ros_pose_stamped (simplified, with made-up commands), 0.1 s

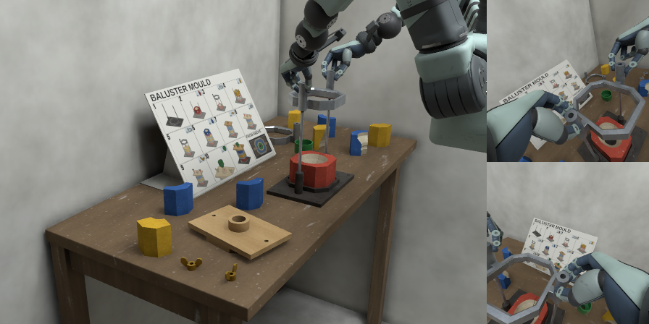R 451 -149 297, 7 60 -80, 100 -8 3, 15, tips 12 26 104, 20 54 105, 5 53 105, -9 36 47. L 452 27 298, -11 -44 -89, -95 30 -2, 14, tips 13 -26 104, 21 -53 106, 5 -53 105, -8 -36 47. Base. Camera -98 1198 598, 49 -79 -36, -85 -53 0
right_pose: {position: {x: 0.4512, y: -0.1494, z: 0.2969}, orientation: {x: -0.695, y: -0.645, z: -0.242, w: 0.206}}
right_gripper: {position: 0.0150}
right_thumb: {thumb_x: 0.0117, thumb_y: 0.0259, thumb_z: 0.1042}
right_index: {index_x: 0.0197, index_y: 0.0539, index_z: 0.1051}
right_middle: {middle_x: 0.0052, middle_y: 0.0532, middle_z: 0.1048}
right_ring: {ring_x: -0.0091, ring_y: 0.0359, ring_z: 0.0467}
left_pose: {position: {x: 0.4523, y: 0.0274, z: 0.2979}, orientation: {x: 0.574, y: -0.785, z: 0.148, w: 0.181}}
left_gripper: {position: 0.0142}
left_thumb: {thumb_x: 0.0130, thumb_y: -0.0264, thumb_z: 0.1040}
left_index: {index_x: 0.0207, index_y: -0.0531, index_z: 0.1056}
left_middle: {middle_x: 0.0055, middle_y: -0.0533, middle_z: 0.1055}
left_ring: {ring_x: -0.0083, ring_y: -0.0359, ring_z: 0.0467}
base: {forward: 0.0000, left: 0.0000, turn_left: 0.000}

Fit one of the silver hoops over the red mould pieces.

right_pose: {position: {x: 0.4515, y: -0.1504, z: 0.2964}, orientation: {x: -0.695, y: -0.644, z: -0.242, w: 0.206}}
right_gripper: {position: 0.0001}
right_thumb: {thumb_x: 0.0137, thumb_y: 0.0399, thumb_z: 0.0992}
right_index: {index_x: 0.0183, index_y: 0.0459, index_z: 0.1023}
right_middle: {middle_x: 0.0048, middle_y: 0.0447, middle_z: 0.1011}
right_ring: {ring_x: -0.0091, ring_y: 0.0359, ring_z: 0.0466}
left_pose: {position: {x: 0.4524, y: 0.0286, z: 0.2965}, orientation: {x: 0.574, y: -0.785, z: 0.148, w: 0.181}}
left_gripper: {position: 0.0000}
left_thumb: {thumb_x: 0.0136, thumb_y: -0.0417, thumb_z: 0.0989}
left_index: {index_x: 0.0186, index_y: -0.0426, index_z: 0.1023}
left_middle: {middle_x: 0.0053, middle_y: -0.0463, middle_z: 0.1030}
left_ring: {ring_x: -0.0083, ring_y: -0.0359, ring_z: 0.0466}
base: {forward: 0.0001, left: 0.0001, turn_left: 0.000}
